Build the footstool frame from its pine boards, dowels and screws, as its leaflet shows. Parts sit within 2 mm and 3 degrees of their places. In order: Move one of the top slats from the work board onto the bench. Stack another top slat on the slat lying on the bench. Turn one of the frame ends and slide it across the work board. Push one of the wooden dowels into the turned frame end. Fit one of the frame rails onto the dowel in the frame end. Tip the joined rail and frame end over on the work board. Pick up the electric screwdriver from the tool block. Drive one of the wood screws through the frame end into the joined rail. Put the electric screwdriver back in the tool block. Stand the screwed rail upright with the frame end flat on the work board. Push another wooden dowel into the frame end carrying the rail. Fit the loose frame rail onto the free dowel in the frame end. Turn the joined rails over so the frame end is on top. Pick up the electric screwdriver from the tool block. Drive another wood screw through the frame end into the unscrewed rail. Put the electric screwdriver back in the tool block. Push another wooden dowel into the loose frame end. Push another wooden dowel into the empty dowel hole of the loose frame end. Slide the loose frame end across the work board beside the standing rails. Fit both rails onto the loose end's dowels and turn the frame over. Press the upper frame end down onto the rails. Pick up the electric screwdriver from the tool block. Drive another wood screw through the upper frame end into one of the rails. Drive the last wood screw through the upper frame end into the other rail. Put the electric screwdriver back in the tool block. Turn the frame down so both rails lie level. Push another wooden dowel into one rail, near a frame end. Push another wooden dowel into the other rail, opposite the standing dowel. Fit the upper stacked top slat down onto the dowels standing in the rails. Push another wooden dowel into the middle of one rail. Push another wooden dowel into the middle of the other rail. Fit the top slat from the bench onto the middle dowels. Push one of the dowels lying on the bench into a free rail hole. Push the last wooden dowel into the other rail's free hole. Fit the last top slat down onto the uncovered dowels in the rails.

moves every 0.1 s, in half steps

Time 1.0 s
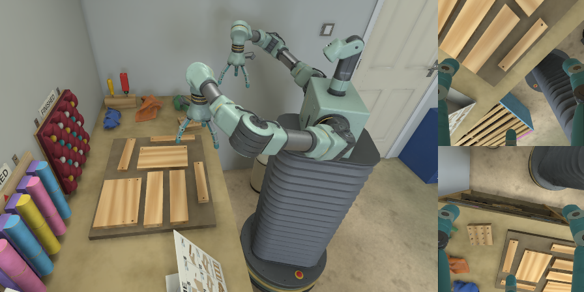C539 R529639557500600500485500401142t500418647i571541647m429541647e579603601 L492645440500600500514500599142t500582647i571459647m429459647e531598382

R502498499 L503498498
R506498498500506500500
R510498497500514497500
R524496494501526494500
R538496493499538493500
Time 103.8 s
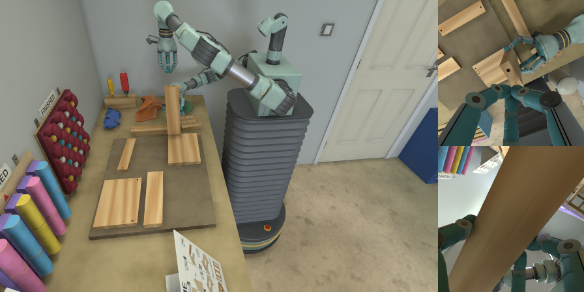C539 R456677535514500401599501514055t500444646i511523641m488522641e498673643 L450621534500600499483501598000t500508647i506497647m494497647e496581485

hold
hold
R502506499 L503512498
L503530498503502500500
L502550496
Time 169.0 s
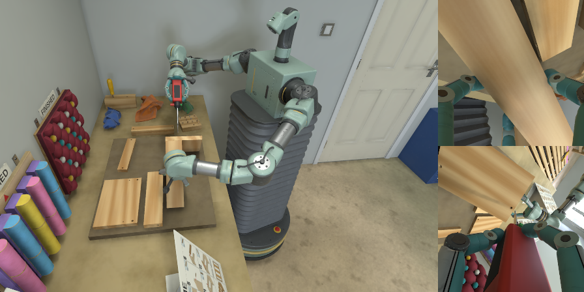C539 R463645508510562422510422439033t500481645i524511645m474512645e471646611 L471695440491579560401500486077t500555646i535476646m465475646e547646402

Rt502518490 L506498501500498503500t500456488i470530484m531530483
Rt502518490 L506498501t500455487i473529484m527529484
Rt502518490 L506498501501496504500t500458489i482529487m518529487
Rt502518490m549483461 L506498501501498504500i492529491m507529491
Rt502518490 L506498501501498504500i495529492m505529492
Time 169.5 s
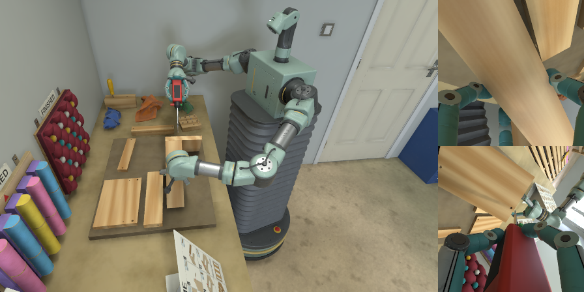C539 R463645508510562422510422439033t500481644i524511645m474512645e471646611 L471695441489579560401498484060t500557646i520478643m481479643e549647401

Rt502518490 L506498501500498503500i497529493m504529493
Rt502518490 Li498530493m503529493
Rt502518490 Lt500457490i499530493m502529493
Rt502518490 Li499531493m502530492
Rt502518490i450488461 Li500531493m501530492
Rt502518490
Rt502518490
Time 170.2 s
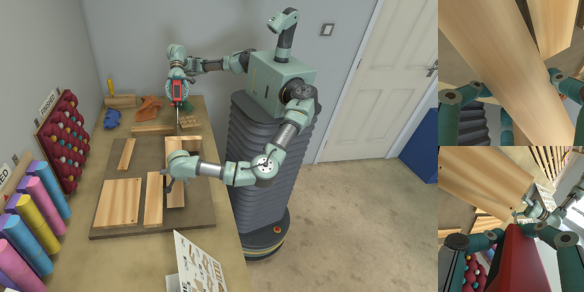C539 R463645508510562422510422439033t500481644i524511645m474512645e471646611 L471695441488579560401497484061t500558646i521480644m479480644e550647400

Rt502518491
Rt502518491
Rt502518490
Rt502518490
Rt502518490
Rt502518490
Rt502518490
Rt502518490
Rt502518490 L504498499500500500500
Rt502518490 L504496499500502497500
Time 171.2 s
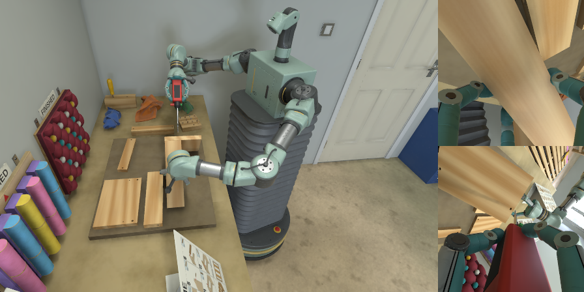C539 R463645508510562422510421439033t500481645i524511645m474512645e471646611 L471695441488579560401497483061t500559646i520480644m479481644e550647400

Rt502518491 L503496498i502530493
Rt502518491 L502496499500504497500
Rt502518491 L502496499500504497500
Rt502518490
Rt502518490 L503496500500502497500
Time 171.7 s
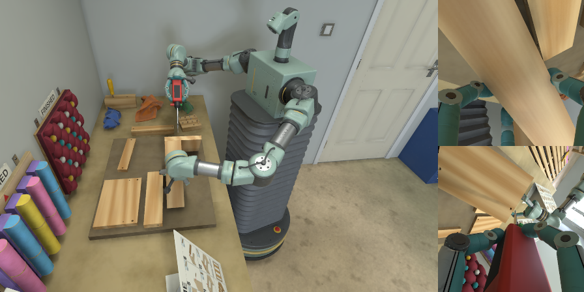C539 R463645508510562422510422439033t500481645i524511645m474512645e471646611 L471695440491579560401500486061t500559646i521480644m479481644e548646401

Rt502518490
Rt502518490
Rt502518491
Rt502518491
Rt502518491
R503498500t502518490
R499500498t502518490
R498504497503500500500t502518490
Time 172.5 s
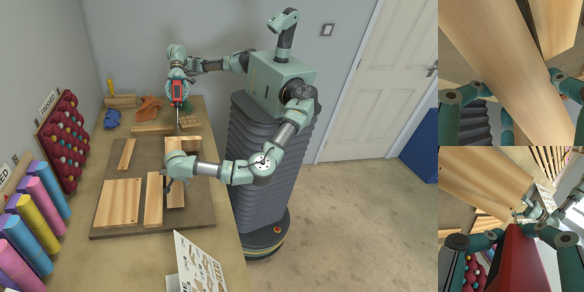C539 R462645508510562422510422439033t500481645i524511645m474512645e471647611 L471695441492579560401501486061t500559646i521480644m479481644e547646401

R495504496504498499500t502518491
R495506496504498499500t502517491
R495506496504498499500t502517491
R498506497t502517491
R499502496t502518491
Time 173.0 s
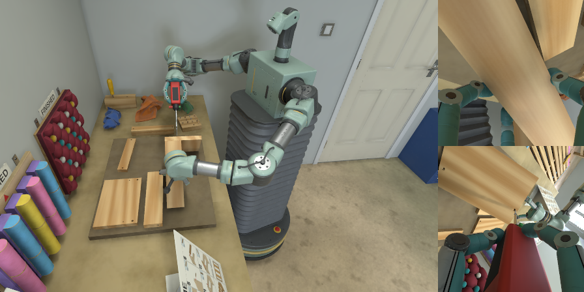C539 R461647507511564424511423437033t500481645i524511645m474512645e470646609 L471695441492579561401501486061t500559646i521480644m479481644e547646401

R502500496t502517491
R504500495t502517491
R504502495t502517491
R504502492t502517491
R504502492t502517491
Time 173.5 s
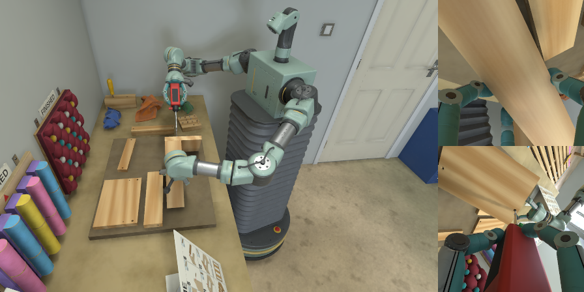C539 R461649505511564424511423437033t500481645i524511645m474512645e470647608 L471695441492579560401501486061t500559646i521480644m479481644e547646401

R505502491t502517491
R505504491t502517491
R505506491t502517491
R505506491t502517491 Lt500456490i503529493
R504504489t502517491
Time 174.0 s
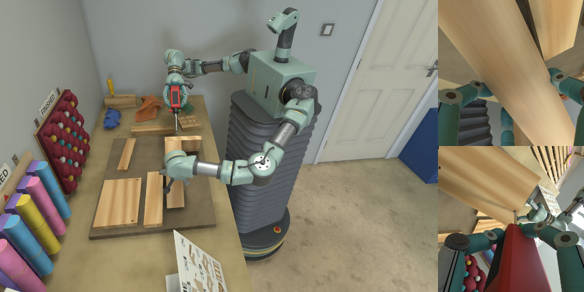C539 R461650503511564424511423437033t500481645i524511645m474512645e470648606 L471695441492579561401501486061t500559646i521480644m479481644e547646401

R504504489t502517491
R504502492t502517491
R504502495t502518491
R504500495t502518491
Rt502517491
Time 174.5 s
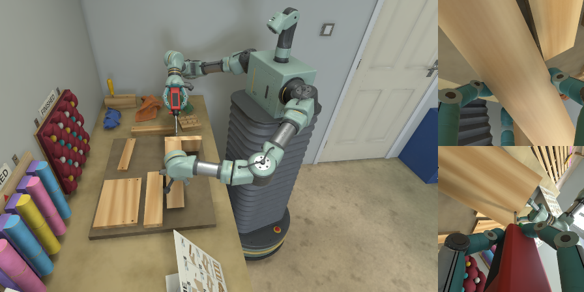C539 R461652501511564424511423437033t500481645i524511645m474512645e470649605 L471695440492579560401501486062t500559646i522481644m479481644e547646401

R503496500t502517491 L503498500500500500500
Rt502517491
Rt502517491
Rt502517491
Rt502517491
Rt502517491
Rt502517491
R503498498t502517491
R504502492t502517491
R506506488t502517491
R506508485t502517491
R507510482t502517491
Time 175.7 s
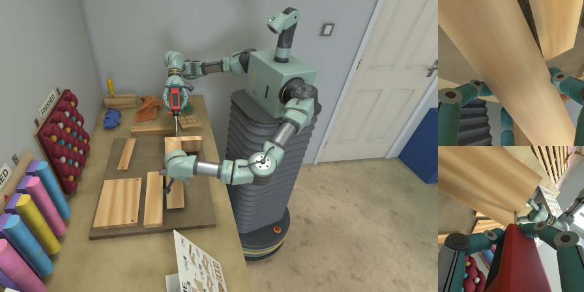C539 R461652501511564424511423437033t500481645i524510645m474512645e469650604 L472695440492580560401501485062t500560646i522481644m479481643e547646401

R505512481t502517490
R505512481t502517490
R507512482t500530478i456478464m544477465 Li502528494m500528494
R508514481
R508514481
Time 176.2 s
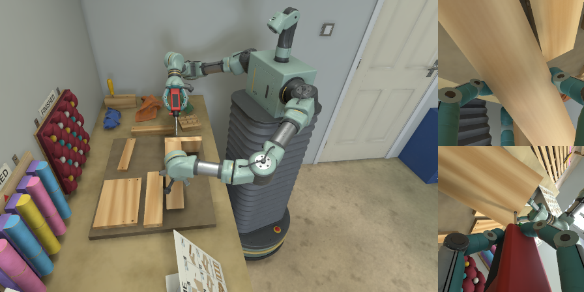C539 R461652500511564424511423437033t500482644i525509645m474512645e469650604 L472695440492580560401501484061t500560645i523482644m480481643e547645401

R508514481t500530479
R507514479
R507514479
R507516479
hold
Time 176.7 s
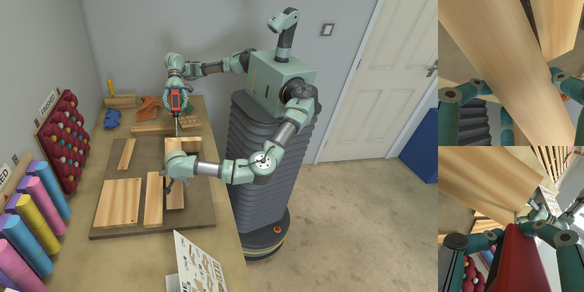C539 R461653499511563423511423438032t500481644i525508645m475512645e469650603 L472695439492580560401502484061t500560645i523482644m481481643e547645401

R508516481
R510516480
hold
R510516480
hold
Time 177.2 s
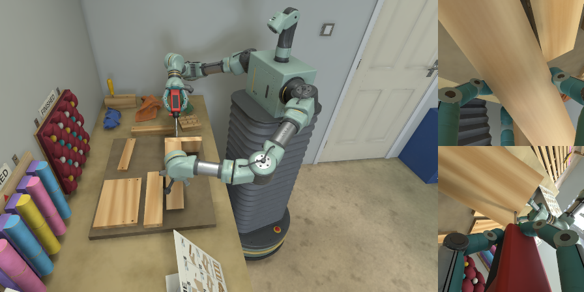C539 R461653499511563423512422438032t500481644i525508645m475512645e469651603 L472695439492580560401502484061t500560645i523482644m481481643e547645401

R508516478
hold
Lt500455490i500527494m498528494
hold
R510516480
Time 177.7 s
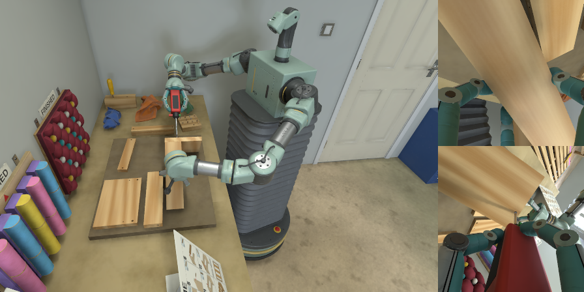C539 R461653499511563423512422438032t500481644i525507645m475513645e469651602 L472695439492580560401502484061t500560645i523482644m481482643e547645401

R510516480
R510516480
R510516480
R510516480
R510516480
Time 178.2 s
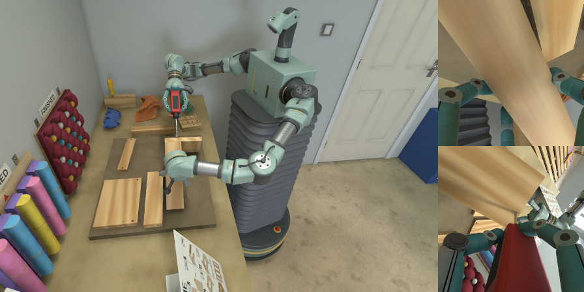C539 R461654498511563423512422438032t500481644i526507645m475513645e469651602 L472695439492580560401502484061t500560645i523482644m481482643e547645401

R510516480
hold
R510516480
R510516480
R510516480
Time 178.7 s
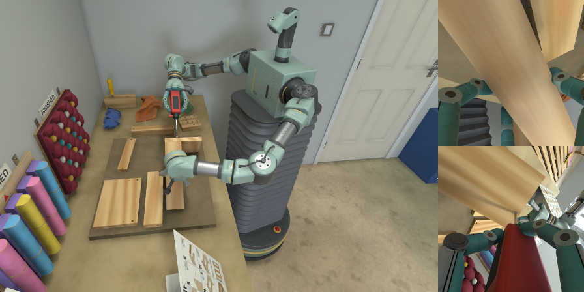C539 R461654498511563423512422438032t500481644i526507645m475513645e469651602 L472695439492580560401502484061t500560645i523482644m481482643e547645401

R510516480
R510516480
R510518480
Li499527493m497527494
R510516480505500496500
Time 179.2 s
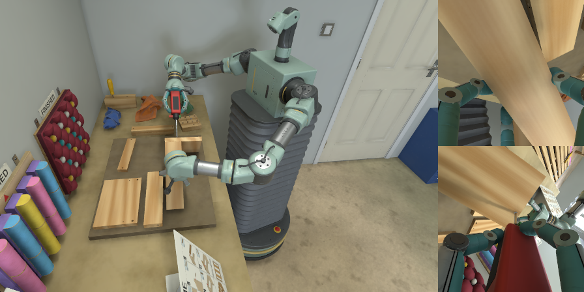C539 R461654497510563423512422438032t500482644i526507645m475513645e469652601 L472695439492580560401502484061t500560645i523482644m481482643e547645401

hold
R510516480
hold
hold
R511518481
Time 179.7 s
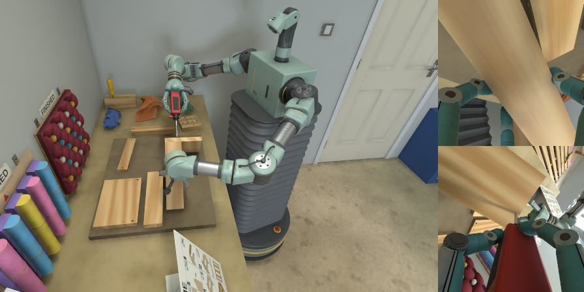C539 R461654497510563423512423438032t500482644i526507645m476514645e469652601 L472695439492580560401502484061t500560645i523482644m481481643e547645401

hold
R511518481
hold
hold
R514518482
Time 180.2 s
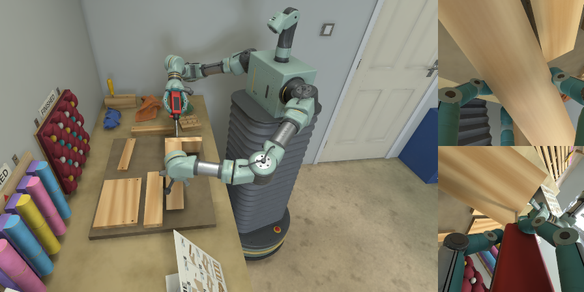C539 R461654497509563423513422439032t500482643i528504644m479517645e469652601 L472695439492580560401502484061t500560645i523482644m481481643e547645401

hold
hold
R514518482
R514520482
hold
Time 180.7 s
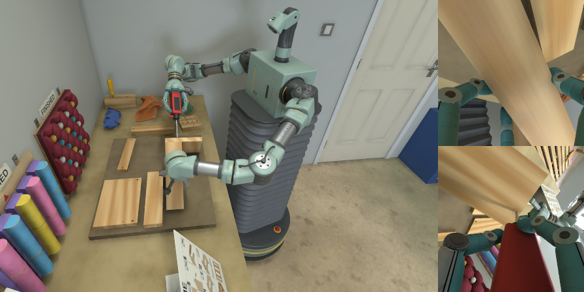C539 R461654496509563423513422439033t500482643i529503644m480518645e469652601 L472695439492580560401502484062t500560645i524482644m481481643e547645401

R514520482
hold
R515520481 L500498513
hold
Li497527493m496528495
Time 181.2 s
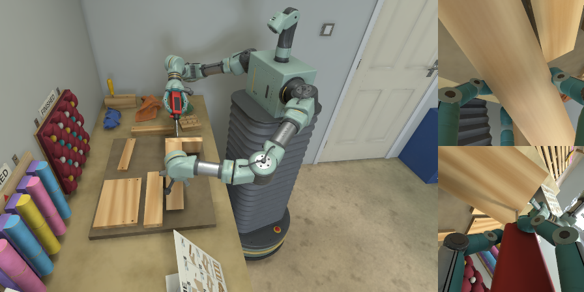C539 R461654496509562422513422439033t500482643i529502644m481519645e469652601 L472695439492580560401502484062t500560645i524482644m481481643e547645401

hold
R514522482
hold
hold
R514520482 Lt500458491i496525493m498526494
R515516486 Lt500479499i498513498m501511498
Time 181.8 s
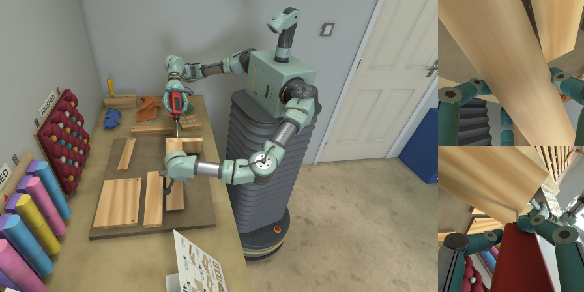C539 R461654496509562422513422439033t500482643i529501644m481519645e469652601 L472695439492580559401502484062t500560645i524482644m480481644e547645401

R512510493 Lt500501500i500500501m500500501
R513504500 Lt500502500i501499500m498499500
R509498508 Lt500503500i502500500m496500501
R507492515 Lt500503500i503500499m495500500
R504484522 Lt500507501i514495501m484495502
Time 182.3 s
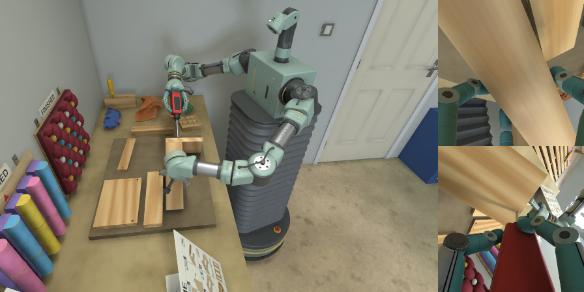C539 R461654497510563423511422438032t500482643i529502644m480518645e469652602 L472695440492579560401501486070t500564645i526479644m477478644e547646401

R503478530 Lt500511501i531487501m467486501
R501470534m538473467 Lt500506501i534486500m463484500
R498466540 Lt500500501i519493500m478494500
R496460541 L503496500t500494500i504499500m493501500
R494458545 L504484489t500493500m502504501
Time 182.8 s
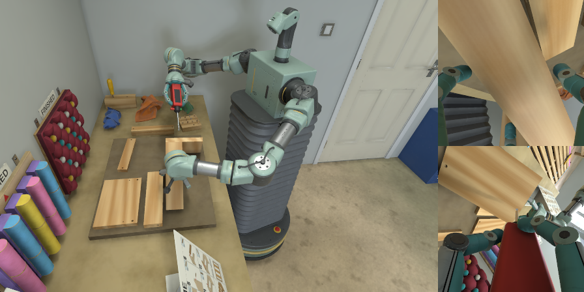C539 R461648505511564424511423437032t500482643i529502644m481518645e470647607 L472695440492579560401501486116t500568647i556468646m444467646e547646401

R496456546 L505470481t500493500
R496458546 L507456469t500495500
R497462542 L509450465i499501500m501501500
R499468534i452486465m538474466 L508440455
R499472528 L510434451
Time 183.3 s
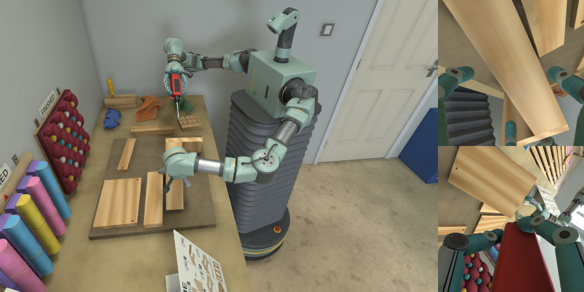C539 R460640514511564424511423437032t500482643i529502644m481518645e471642614 L472685433492579560401501486108t500562646i554469646m446469647e548640399

R499478521 L510438454
R499482516 L509450463
L505470481
hold
hold
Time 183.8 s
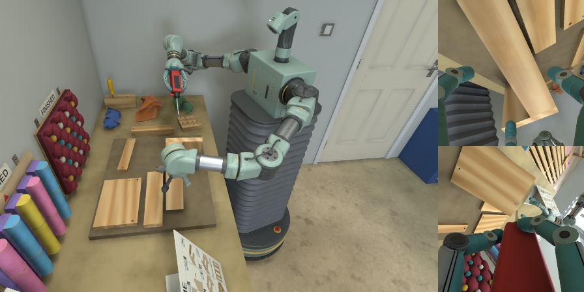C539 R459638517512564424511424436032t500482643i529502644m481518645e472640616 L473677427492579560401501486108t500562646i554469646m447469647e549633397

hold
R504496502
R504496502m539475467
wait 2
R504498502
hold
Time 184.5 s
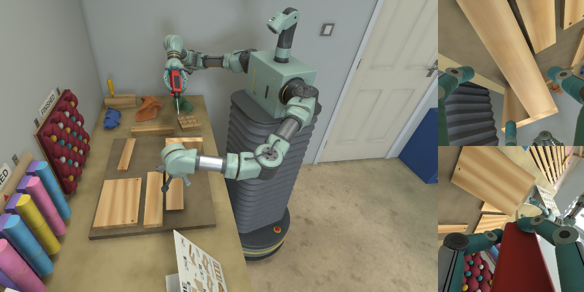C539 R459638517512564424511424436033t500482643i529501644m481518645e472640616 L473677427492579560401501486108t500562646i554469646m447469647e549633397

hold
hold
B500500501
B500500508
B500500522
R503496500 B500500539
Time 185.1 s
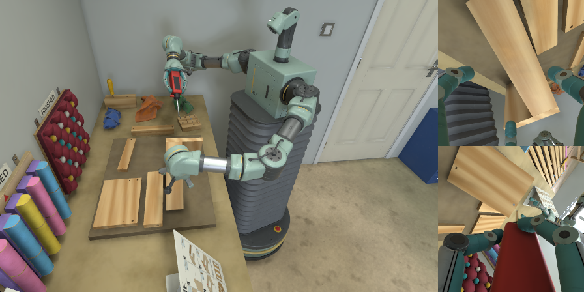C539 R459638513514564425513423437033t500482643i529501644m481518645e470640614 L477677423490579560402501482108t500562646i554469646m446469647e552633396

B500500554
B500500565
L506498498 B500500573
B500500577
B500500576
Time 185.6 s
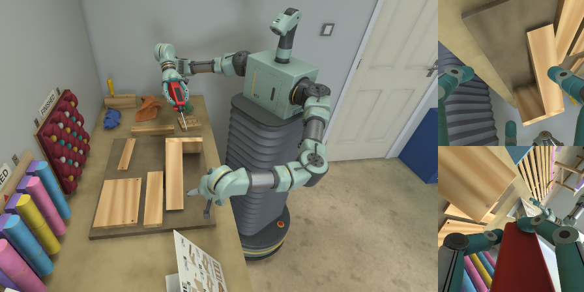C539 R467638484532564430528424442033t500482643i529501644m481518645e454640587 L505678401476579556409501459108t500562646i554469646m446469647e582633393

B500500572
B500500563
Ri453486466 B500500552
B500500537
B500500520
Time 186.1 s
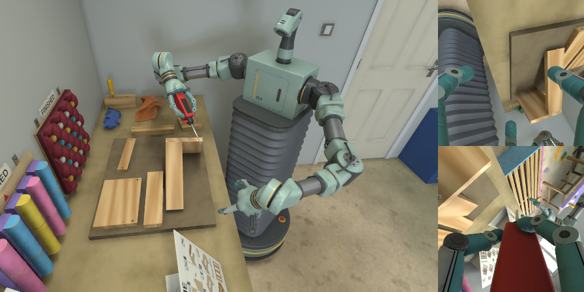C539 R477638464544565437538424448033t500482643i529501644m481518645e444640560 L529678389466579551418501443108t500562646i554469646m447469647e609633396

B498498511
B493492516
B487484532
B480476548
B475469561
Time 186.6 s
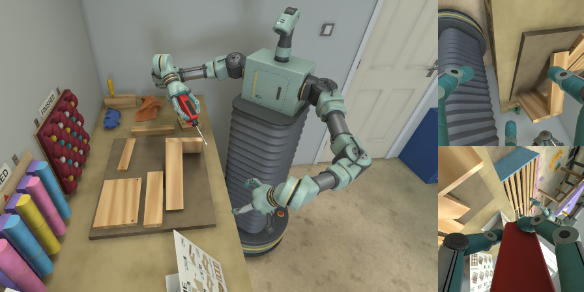C539 R482638462550565442543424452033t500482643i529501644m482518645e441640554 L542678393461579547424501435108t500562646i554469646m446469647e620633406

B471464570
B470462576
B470462577
B471463573
B474467565
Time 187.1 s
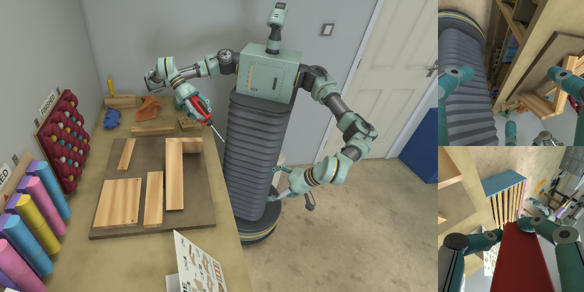C539 R494638462562564455553424463033t500482643i529501644m482518645e432640540 L568677409451579537441501419108t500562646i554469646m446469647e642633441

B478473554
B484480541
B490488524
hold
hold
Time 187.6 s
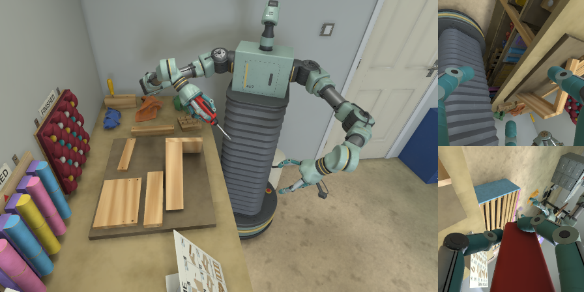C539 R499638463567564463557423470033t500482643i529501644m482518645e429640532 L580677419447579530451501413108t500562646i554469646m446469647e649633461

hold
hold
Rm539476467
hold
hold
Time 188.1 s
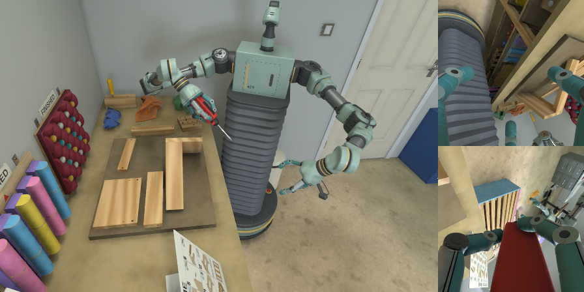C539 R500638463567564463557424470033t500482643i529501644m482519645e429640533 L580677419447579530451501413108t500562646i554469646m446469647e650633460

hold
hold
hold
hold
hold
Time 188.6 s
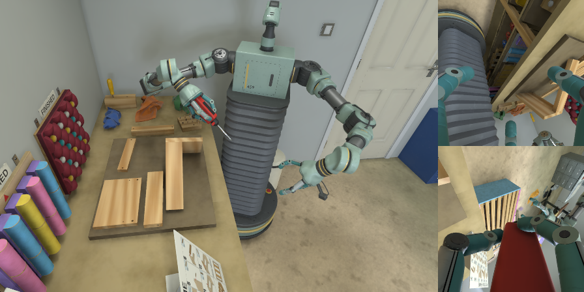C539 R500638462567564463557424470033t500482643i529501644m482519645e429640533 L580678419447579531451501413108t500562646i554469646m446469647e650633460

R496496508507506499500
R488498514519512498500
R472504529535520496500
R453508547546526494500
R432514568555532493500
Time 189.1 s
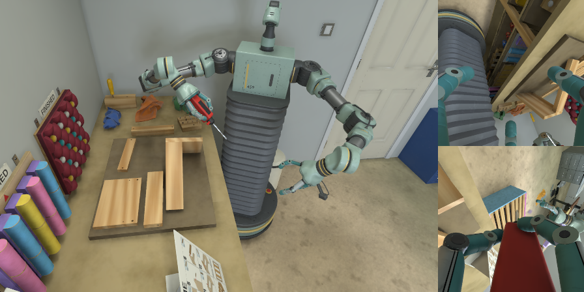C539 R494640468564570469550431447033t500482643i529501644m482519645e427638536 L580678419447579531451501413108t500562646i554469646m446469647e650633460

R414518585561536493500
R401522597565538495500
R396522604566538497500
R395522607564538501500
R395524607562538502500
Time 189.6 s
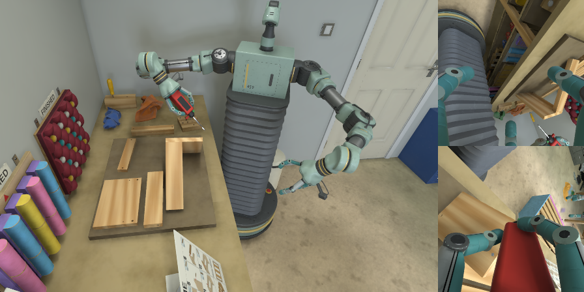C539 R472645489560579487527465410033t500482643i529501644m482519645e420630557 L580677419447579531451501413108t500562646i554469646m446469647e650633460

R397524608559536505500
R395522609555536505500
R396520611552536508500
R396520611551536511500i452486466m538474466
R397520613550534512500
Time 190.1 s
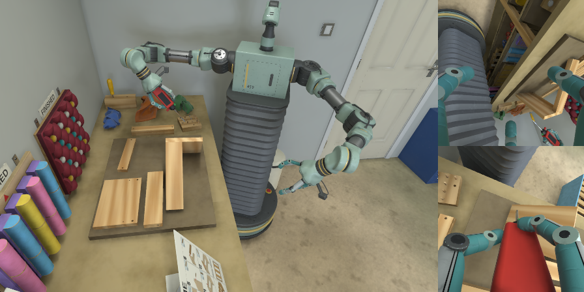C539 R448651513556583504500505400033t500482643i529501644m482519645e420618579 L580677419447579531451501413108t500562646i554469646m446469647e649633460

R399520614548534513500
R399520614544534514500
R401520614543534517500
R401518614540532519500
R403518616539532521500
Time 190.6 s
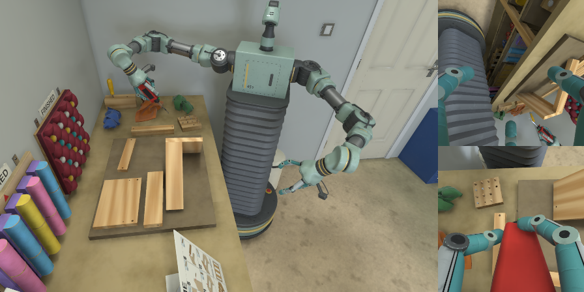C539 R425656538549585518472535411033t500482643i529501644m482519645e423608592 L580677419447579531451501413108t500562646i554469646m446469647e649633460

R401516617534532521500
R402516619533534523500
R404514620531534524500
R405512622530534525500
R406510624526534528500e511484517
